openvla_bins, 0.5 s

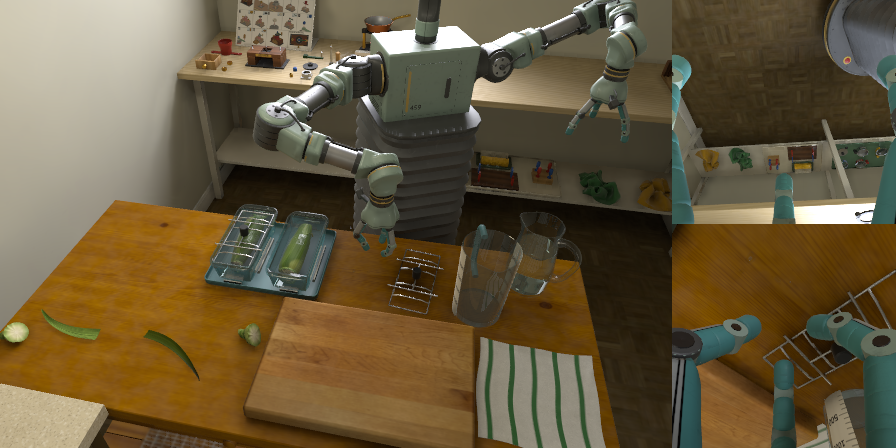R 110 57 1348, -1 76 65, 100 -3 5, 41, tips 0 -29 146, 25 14 146, -24 14 146. L 737 -275 1448, 0 76 65, -97 15 -18, 142, tips 0 82 147, 71 -41 147, -71 -41 147. Base. Camera 1031, 0 -76 -65

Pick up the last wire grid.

199 146 128 128 109 110 80 128 128 128 128 128 128 128 128 128 129 128 128 128 128 128 255 128 128 128 128 128 128 128 128 128 128 128 128
